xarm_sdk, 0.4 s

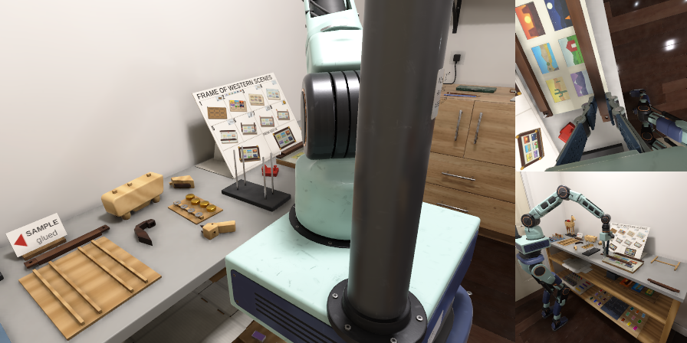R 371 -505 88, 0 1 -100, -100 -2 0, 21. Base. Camera -171 378 477, 63 -66 -41, -74 -66 -6
arm.set_servo_cartesian([370.8, -504.9, 87.8, -179.8, 0.6, -89.1])
arm.set_gripper_position(130)
base.move(0.0, 0.0, 0.0)

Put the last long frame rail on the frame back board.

arm.set_servo_cartesian([362.6, -533.3, 77.5, -180.0, -0.1, -89.6])
arm.set_gripper_position(0)
